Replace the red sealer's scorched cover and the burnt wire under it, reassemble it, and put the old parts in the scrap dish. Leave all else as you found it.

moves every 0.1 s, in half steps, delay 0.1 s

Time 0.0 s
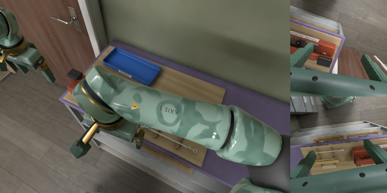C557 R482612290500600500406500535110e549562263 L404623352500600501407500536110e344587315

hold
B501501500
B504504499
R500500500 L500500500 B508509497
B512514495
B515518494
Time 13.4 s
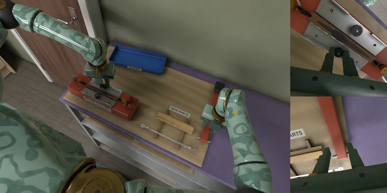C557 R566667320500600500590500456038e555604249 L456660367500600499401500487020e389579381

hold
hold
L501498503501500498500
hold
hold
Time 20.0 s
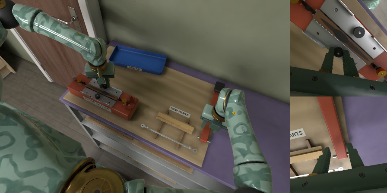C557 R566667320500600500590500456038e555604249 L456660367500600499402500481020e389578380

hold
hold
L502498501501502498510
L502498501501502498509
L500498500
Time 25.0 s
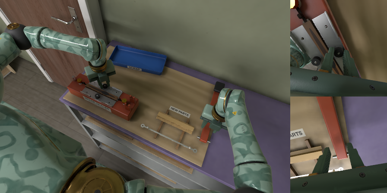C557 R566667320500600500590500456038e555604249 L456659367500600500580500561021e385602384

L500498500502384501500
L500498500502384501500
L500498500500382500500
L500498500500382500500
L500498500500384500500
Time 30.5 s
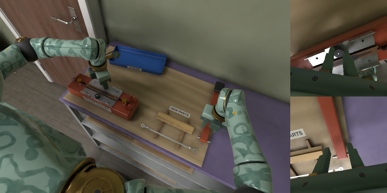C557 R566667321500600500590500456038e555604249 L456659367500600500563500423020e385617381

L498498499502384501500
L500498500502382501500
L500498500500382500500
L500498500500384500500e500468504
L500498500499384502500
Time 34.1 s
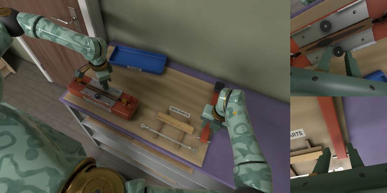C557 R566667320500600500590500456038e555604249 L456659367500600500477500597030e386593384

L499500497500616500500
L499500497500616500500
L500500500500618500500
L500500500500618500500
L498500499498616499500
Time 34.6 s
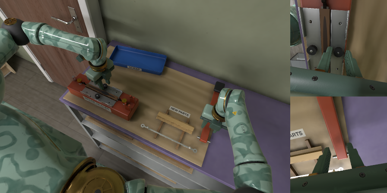C557 R566667320500600500590500456038e556604249 L456659367499600500576500565030e385603384

L499500497498616499500
L501500498501616498500e500542494
L501500498501616498500
L498500499500616500500
L498500499500618500500
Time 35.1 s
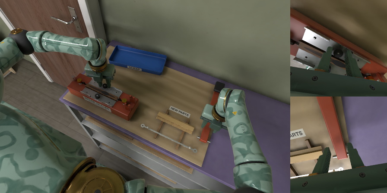C557 R566667320500600500590500456038e555604249 L456659367500600500593500462030e385613382

L500500500500616500500e502540490
L498500499500616500500
L498500499498616499500
L501498498498616499500e506538485
L501498498500608500500
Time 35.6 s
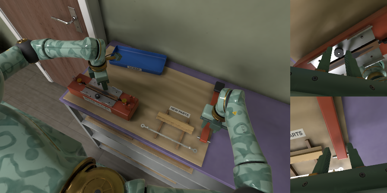C557 R566667320500600500590500456038e555604249 L456659368500600500509500400030e386623379

L500500500500568500500
L498500499500526500470
hold
hold
hold
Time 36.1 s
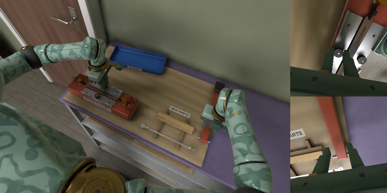C557 R566667320500600500590500456038e555604249 L456659367500600500467500406020e387626378

L500500500500490500500
L500500500500450500500
L500500500502408501500
L500500500502390501500e495468513
L498500499502386501500
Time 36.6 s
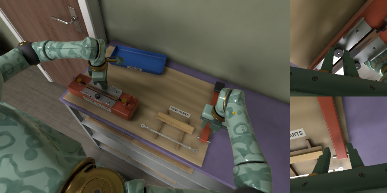C557 R566667320500600500590500456038e555604249 L456659367500600500524500403020e386621380

L500500500502386501500
L500498500502386501500
L500498500502386501500e499468508
L500498500500386500500
L500498500500384500500
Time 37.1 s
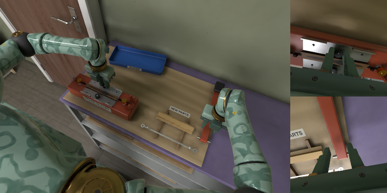C557 R566667320500600500590500456038e555604249 L456659367500600500597500475020e385611383

L500498500501384503500
L500498500501386503500
L500498500500386500500
L500498500500386500500
L500498500502386501500e502470501
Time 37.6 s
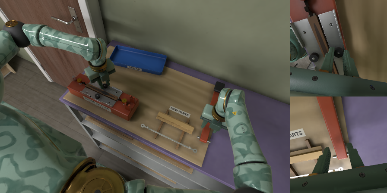C557 R566667320500600500590500456038e555604249 L456659367500600500568500573020e385601384

L500498500502384501500
L500498500500386500500
L500498500500386500500
L500498500502384501500
L502498501502384501500
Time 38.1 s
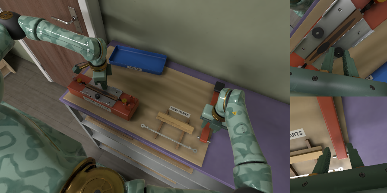C557 R566667320500600500590500456038e555604249 L456659367500600500467500594020e386591383

L502498501500386500500
L502498501500386500500
L502498501502386501500
L500498500502386501500
L500496500501392498500
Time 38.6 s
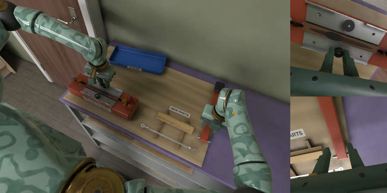C557 R566667320500600500590500456038e555604249 L456659367499600500401499516020e389581381

L500494500501432498500
L500490500500476500500
hold
hold
hold
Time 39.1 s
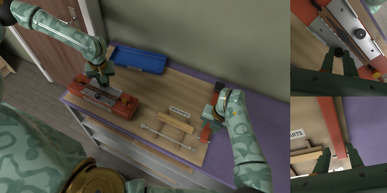C557 R566667320500600500590500456038e555604249 L456658367500600500401500485020e389577380

R479496526503500499500 L499478502
R458494556506498496500 L498460504500502500500
R439490581509496495500 L490464515501508498500
R429488596510496496540 L480480529500514500500
R424488603512494496540 L467496545500522500500
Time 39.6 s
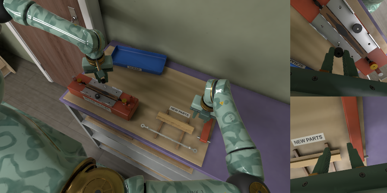C557 R554665336502600506590500457042e555606260 L454651371500600500400500491020e385574380

R423488605512494496540 L456510560500528500500
R424486603510496496517 L445524577500536500500
R424486603510496496500 L439536587500542500500
R424488603512494496500 L439542587502542501500
R424488603513494494500 L446544580502538501500
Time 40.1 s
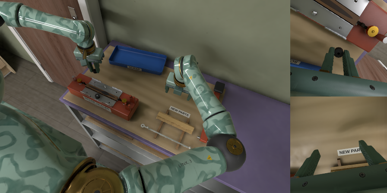C557 R532662364505599516592501462090e549608285 L439658391501600499403501525020e369585385

R425486601513496494500 L455544564502530501500
R426486602513496494500 L465544549502524501500
R426488604510494496500 L476546533500518500500
R424490603510494496500 L485546522500512500500
R425494601513496494500 L491546511
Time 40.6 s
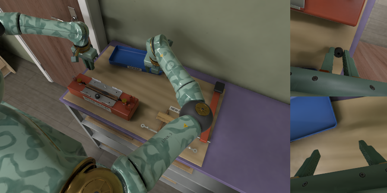C557 R511659392508596526594501466090e532608309 L431671404500600499410500545020e364596385

R428496598513496494500 L497540503
R438504583510496496500 L499524497
R451514567509496495500
R473530541
R490534520
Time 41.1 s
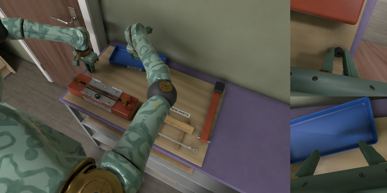C557 R495662412511594533595500469090e510609324 L430676404500600500411500545020e364599385

R500524506503500499500
hold
hold
hold
hold
hold
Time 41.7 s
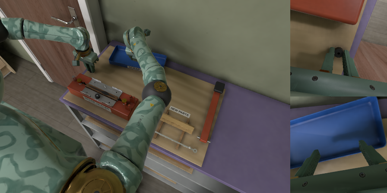C557 R495665412511593534595500469090e509611324 L430676404500600500411500545020e364599385

R502510505500494500500 L499502497
R503522508500490500500 L499500497
R502532505
R500536500 L499500497500500500510
R498532495
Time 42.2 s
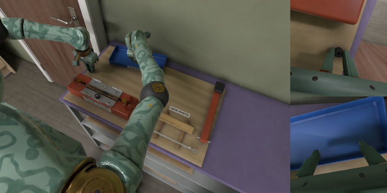C557 R496672414510593534596500473090e507614324 L430676404500600500411500545029e364599385

R498524495
R497514490 L501498498
R496504488
R493500484502504501500
R489500480500508500500
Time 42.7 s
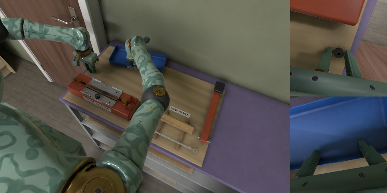C557 R495675411510593535596500472090e510617322 L430676404500600500411500545030e364599385

R483500478500512500500
R481500477500514500500e512492496 L500496500
R480500475500516500500e512484496 L500484500
R478498474500516500500e509484499 L501472498
R478498474499516502500e504490500 L499466497
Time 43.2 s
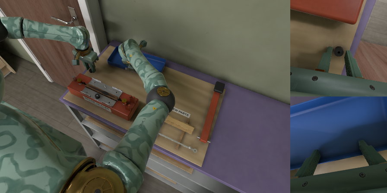C557 R490675405515593534592500460090e513614321 L431673404500600500411500545030e363597385

R479500477499516502500e502496501 L498468499
R482500480500514500500e502494501 L500480500
R485500483500510500500e501492503 L501492498
R491498490500508500500e499490502
R494498493e498490504
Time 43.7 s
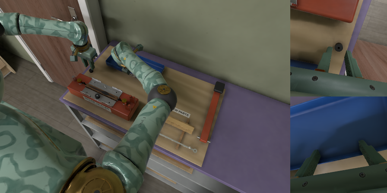C557 R486675400518593531587500450090e513612321 L430669404500600500411500545030e363594385

R496494498
R501486503
R505472504
R503462503
R501456503
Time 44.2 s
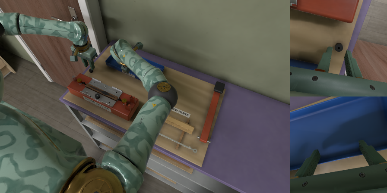C557 R486670401518593531586500450090e514609322 L430669404500600500411500545030e363595385

R500458500
R500474500
R500492500
hold
hold
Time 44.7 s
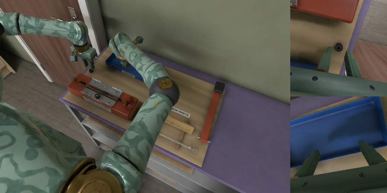C557 R486665401518593531586500450090e514605322 L430669404500600500411500545030e363595385

R484488481499518508500
R466476460500540515500
R447468440499562523500
R433464421499580530460
R424464411496592531460
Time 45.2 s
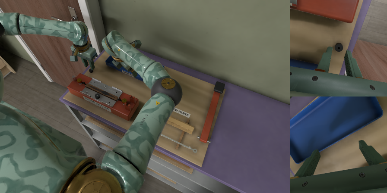C557 R476658389514596524556512418089e517604321 L430669404500600500411500545030e363595385

R419466407492596529460
R417466406491598527472e491500505
R418470409488596523500
R428476417488588519500
R437486427488578514500
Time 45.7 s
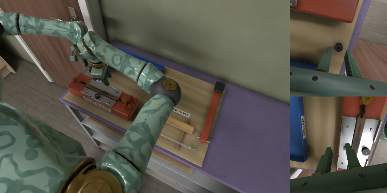C557 R456650365504600508470508405030e514606322 L430669404500600500411500545030e363595385

R450496441490560509500
R463508457491544505500
R476522473494528504500
R488530487497514503500
R496522494
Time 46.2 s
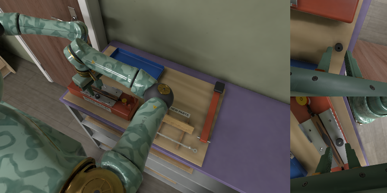C557 R447654354500600500438500422030e511614322 L430669404500600500411500545030e363595385

hold
hold
hold
hold
R502512501
R502526501
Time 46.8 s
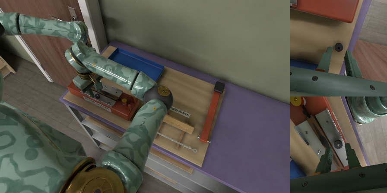C557 R447655354500600500437500422030e511614322 L430669404500600500411500545030e363595385

R500528500
R501520498
R499512497
R499504497500500500470
hold
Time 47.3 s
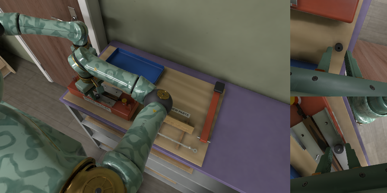C557 R447660354500600500437500422021e511618321 L430669404500600500411500545030e363595385

R500498500
hold
R500498500500492500500
R500498500500452500500
R500498500500408500500
R500498500500386500500
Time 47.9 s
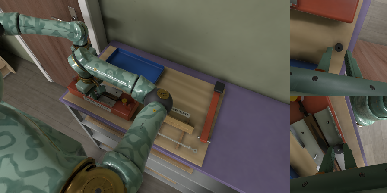C557 R447660354500600500458500409020e512615322 L430669404500600500411500545030e363595385

R502498501500382500500
R502498501500382500500e505468504
R502498501500382500500
R501498503500382500500
R501498503500384500500
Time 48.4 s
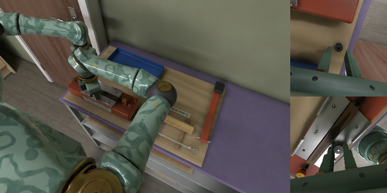C557 R447661354499600500562500421020e513606323 L430669404500600500411500545030e363595385

R501496503500384500500
R501496503500384500500
R501496503502382501500
R501496503502382501500
R501496503502382501500e497474501
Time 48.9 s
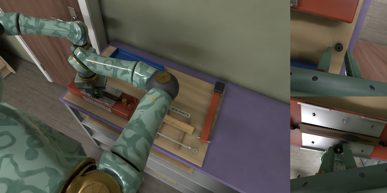C557 R447661354499600499598501520020e513596323 L430669404500600500411500545030e363595385

R501496503500384500500
R501496503500384500500
R501496503502382501500
R501496503502382501500
R501496503500382500500
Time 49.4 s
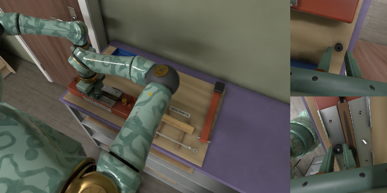C557 R447661354499600500527501596020e512590324 L430669404500600500411500545030e363595385

R501496503500384500500
R501496503500382500500
R501496503500382500500
R501496503502384501500
R499496502500382500500e496484498
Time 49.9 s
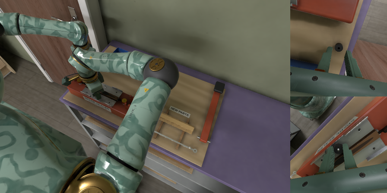C557 R447661354500600499427500568020e510584323 L430669404500600500411500545030e363595385

R499496502500390500500
R499496502500432500500
hold
hold
R500496500503500499500
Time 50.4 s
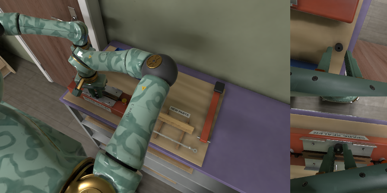C557 R447661354500600499401500512020e509582324 L430669404500600500411500545030e363595385

hold
hold
R500496500500502500510
hold
R500498500500500500500
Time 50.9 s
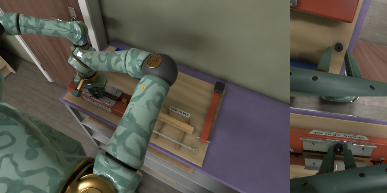C557 R447660354500600500401500512030e509582323 L430669404500600500411500545030e363595385

R500500500
R500500500500508500500
R501500498500548500500
R499500497500592500500
R499500497501614498500
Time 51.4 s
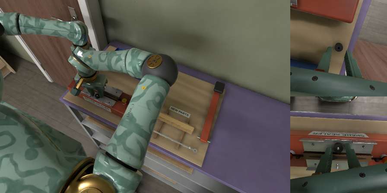C557 R447660355500600500406500535030e510583323 L430669404500600500411500545030e363595385

R500498500501618498500
R500498500502618501500e509522499
R501500498502616501500
R499500497500616500500
R500500500501618498500
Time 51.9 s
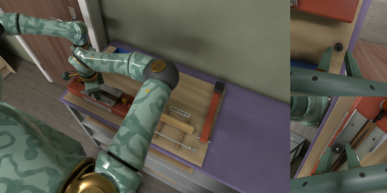C557 R447660354500600500489500599030e511588324 L430669404500600500411500545030e363595385

R500500500501616498500
R501500498502616501500e506532500
R499498497502618501500
R499500497501616498500
R498500499501616498500
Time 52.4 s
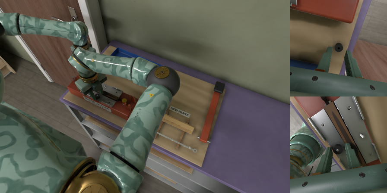C557 R447660355500600500584500555030e513595324 L431669404500600500411500545030e363595385

R499500497500616500500
R501500498500618500500
R501500498501618498500
R500500500501616498500e499536497
R498500499501616498500
